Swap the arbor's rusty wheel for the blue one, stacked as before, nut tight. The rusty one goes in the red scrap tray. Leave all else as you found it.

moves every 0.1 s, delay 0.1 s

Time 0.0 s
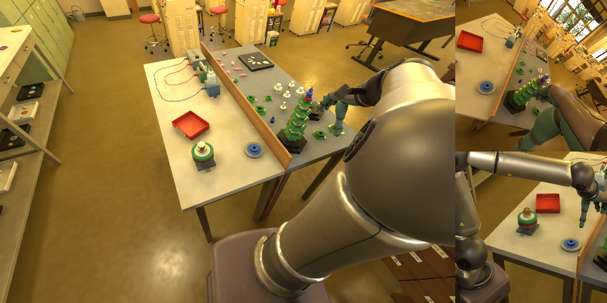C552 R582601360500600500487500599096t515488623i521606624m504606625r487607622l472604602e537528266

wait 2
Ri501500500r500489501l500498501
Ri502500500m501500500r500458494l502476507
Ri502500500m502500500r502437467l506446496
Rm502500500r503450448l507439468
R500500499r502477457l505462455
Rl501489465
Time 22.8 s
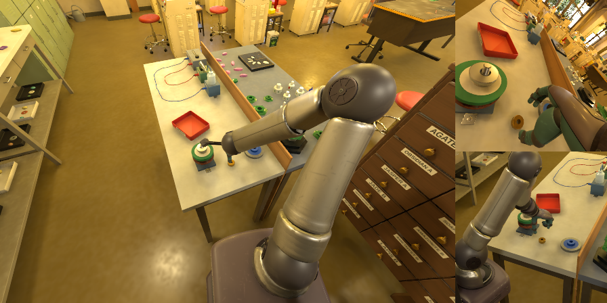C552 R503660372500600500507500600058t515510624i524583625m506583625r490541566l478539559e553545312

R458449506500496500500e490490485
R448461507500496500500e487500504
R441478508500496501500
R440496508500497501500
R450516507500497500500
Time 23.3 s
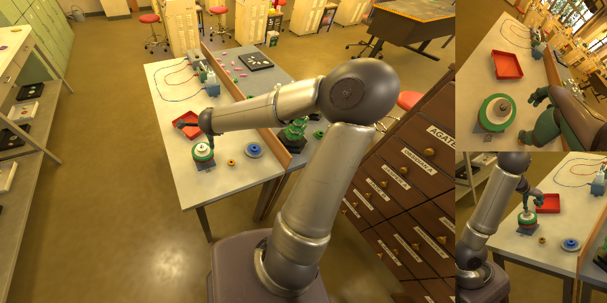C552 R483642376500600500502500600058t515510624i524583625m506583625r490541566l478539560e548541306

R469533504e479523536
R487538501e486520529
R498532499
R501520499
hold
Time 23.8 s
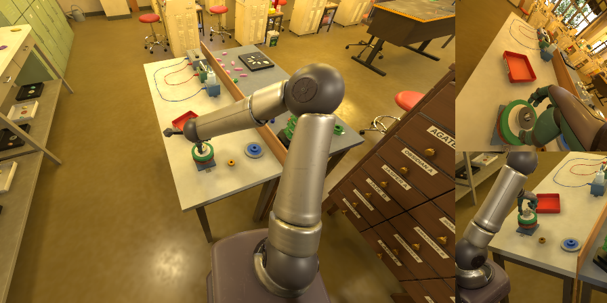C552 R472655377501600500500500600058t515510624i524583625m506583625r490541566l478539560e540549320

hold
hold
R501499499t500505500i500495500m500495500
hold
Rt500505500i500495500m500495500
Rt500504500i500495500m500495500
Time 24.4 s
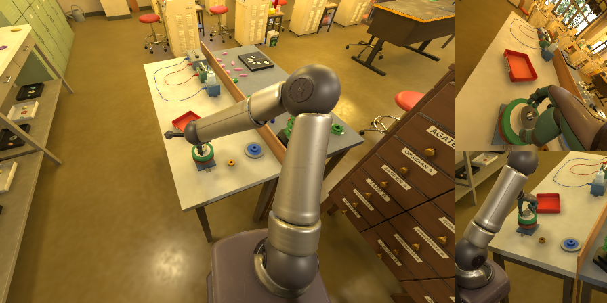C552 R472656377501600500500500600051t515514624i524580626m506579625r490541566l478539560e539550321

Rt500504500i500495500m500495500
Rt500499500i500495500m500495500
Ri500494500m500495500
Rt500504500i500498500m500499500
Rt501513498i499497499m500498499r500500498l501500498
Rt501520496i499494498m500495498r500500497
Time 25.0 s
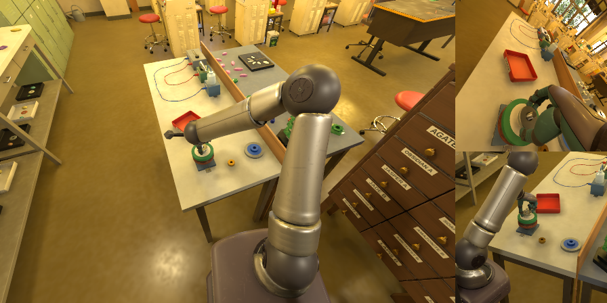C552 R473656377500600500500500600043t515514625i524573626m506573625r490541566l478539560e539550321

Ri499492498m500493497l501500497
Rt501518497i499489498m500491498r500500497
Rm500491498r500500497l501500498
Rr500500497l501500498
Rr500500497l500500498
hold
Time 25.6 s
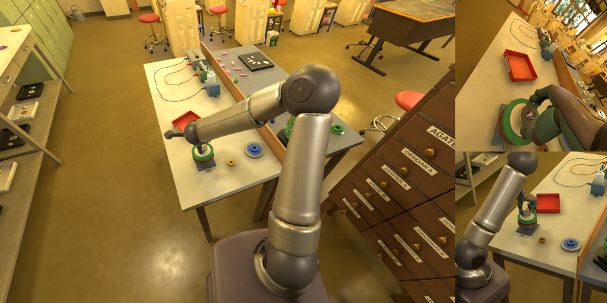C552 R472656377501600500500500600040t515518624i524573625m506573625r490540561l479539555e539550321

Ri499491499r500501497l500500498
hold
R502498499
Rr500501498l500501499
hold
hold
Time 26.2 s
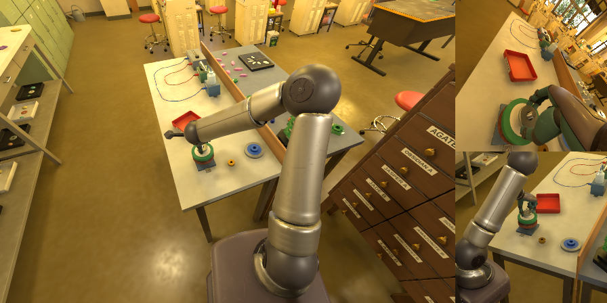C552 R473656377500600500500500600040t515518624i524573626m506573625r490541557l479540552e540550321

R501493500t502518497i499490498r499501499l500501499
R501486500
R501476499
R503470499
R513467497500501500500
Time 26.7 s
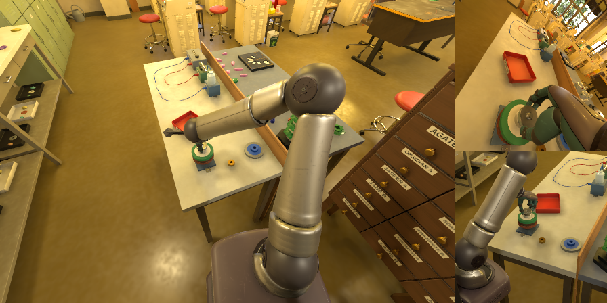C552 R473653377500600500500500600040t515518624i524573626m506573625r490542556l478541551e540548319

R527468495500502500500e520482470
R545478492500503500500e525481465
R558491491500504501500e525482463
R564507490500505500500e521485467
R561519490500505500500
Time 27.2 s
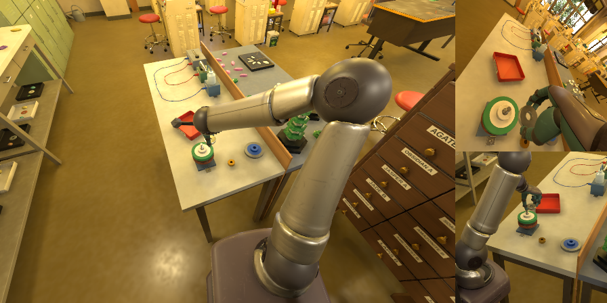C552 R485642375500600501503499600040t515518624i524573626m506573625r490542556l478541551e548540306

R549530491499504500500
R535537494499503500500
R519534496500502500500
R508526498
R503514498
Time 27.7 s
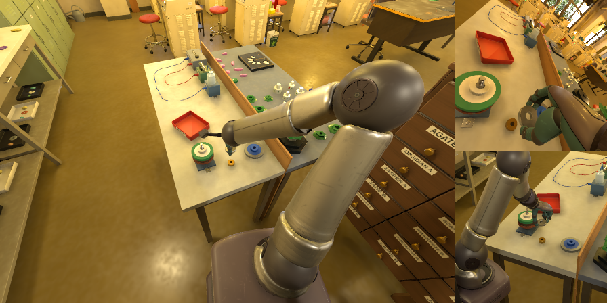C552 R505654373500600500509500600040t515518624i524573626m506573625r490542556l478541551e552540303

R501506499
hold
hold
hold
R500504499
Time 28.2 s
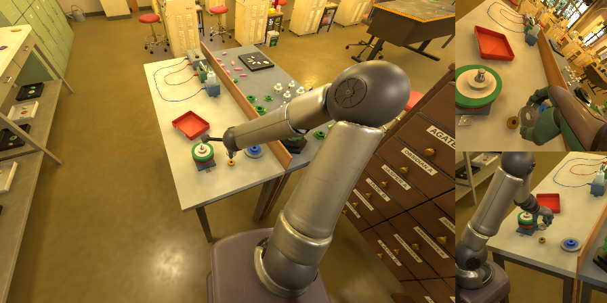C552 R505658372500600500509500600040t515518624i524573626m506573625r490542556l478541551e552541306

R500511498
R500524498e505516524
R500533498
R500537499
R500534499
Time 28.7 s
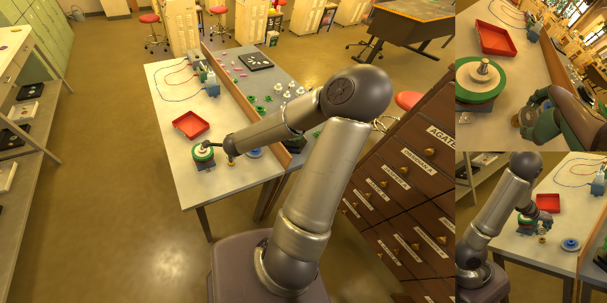C552 R505667372500600500509500600040t515518624i524573626m506573625r490542556l478541551e554546313

R500524499
R501516499
R501507499
hold
hold
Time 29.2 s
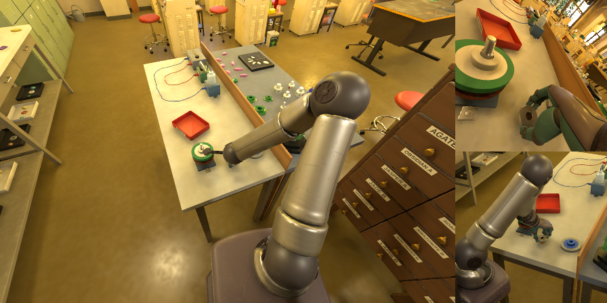C552 R505676372500600500509500600040t515518624i524573626m506573625r490542556l478541551e554554322

hold
Rt501509499i499495499m500496499
Rt500499500i500499500m500499500
Rt500498500i500502500m500502500
Rt500497500i500505500m500504500
Rt500494500i500509500m500508500r500499502l500499501
Rt500495500i500507500r501497503l501497503
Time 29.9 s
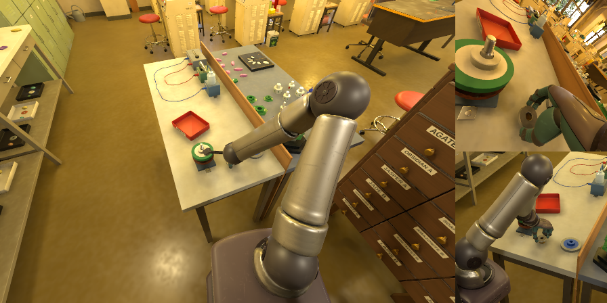C552 R505676372500600500509500600047t515514625i524577626m506576625r490542556l478541551e555554322

Rt500498500i500503500r500498506l501499505
Rt500501500r500499504l501499503
R500496499t500505500i499498500m500498500r500500506l500500505
R500490499t500510499i499496499m500495499r500501503l500500503
R500478499t500504500i500498500m500498500r500500504l500500503
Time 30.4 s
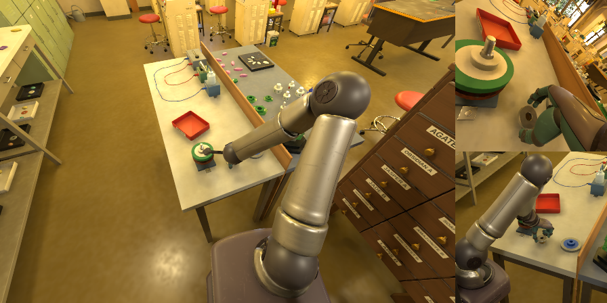C552 R505675372500600500509500600052t515513625i524581626m506580625r490540563l478539557e554554322

R499464499t500499500r500500502
R495450500500498500500
R488441501500497500500e492467453
R477439503500496500500e492474459
R465444505500496500500e492484474
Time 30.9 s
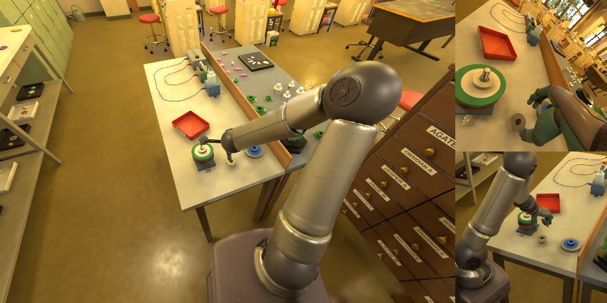C552 R503657372500600501507499600050t515515624i524579626m506579625r490540566l478539559e552543309

R452455507500496500500e489495495
R442468508499496501500e485505514
R440487508499497501500e481513530
R445509508500497500500e476521539
R459529506500498500500e476524541
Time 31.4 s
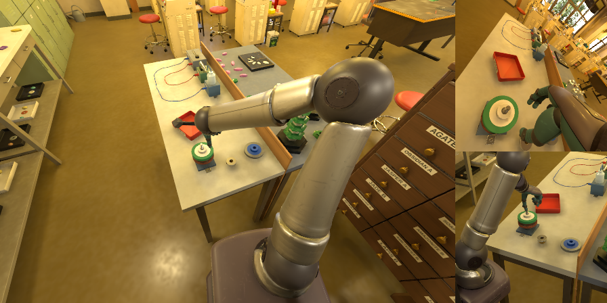C552 R481642376500600500502500600050t515514624i524579626m506579625r490540566l478539559e547541307

R477542503e479524536
R492541500e486520527
R500533498
R501520499
R501510499
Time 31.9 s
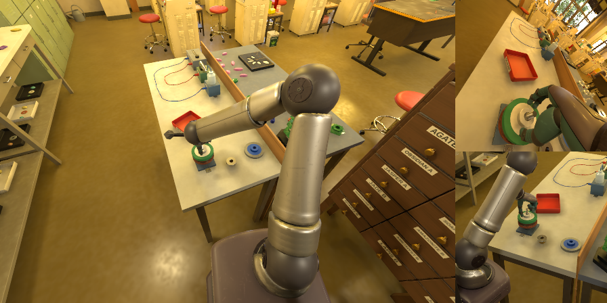C552 R473658377500600500500500600050t515514624i524579626m506579625r490540566l478539559e539550321

hold
R501500499
hold
Ri500500499
Rt500505500i500494500m500495500
R501498499i500495500
Ri500495500m500495500
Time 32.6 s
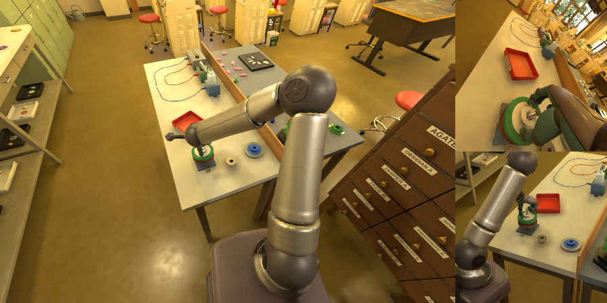C552 R473659377500600500500500600048t515515625i524578625m506579625r490540566l478539559e538551322

Rt500504500i500494500m500495500
Rt500504500i500494500m500495500
Rt500504500i500494500m500495500
Rt500499500i500499500m500495500
Rt500505499i499496499m500498499
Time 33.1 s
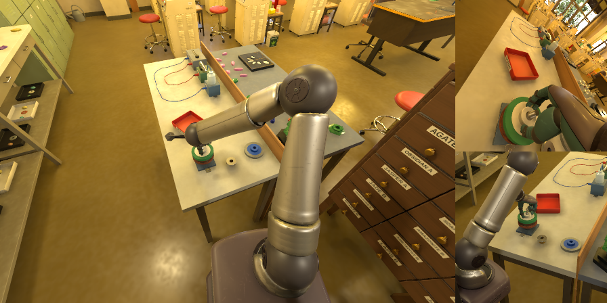C552 R473659377500600500500500600035t515519625i524570626m506569626r490540566l478539559e538551322

Rt501517496i499491497m500494497r500500498l501501498
Rt502527493i498487497m500490496r500500497
R501496499t502521495i499489498m500492497r500500497l501501497
R501490499t502521495m500491497r500500497
R501482499t502520495i498488497r500500497l500500498
R501473500r500500497l500500498
R501468500t503522494r500500497l500500498
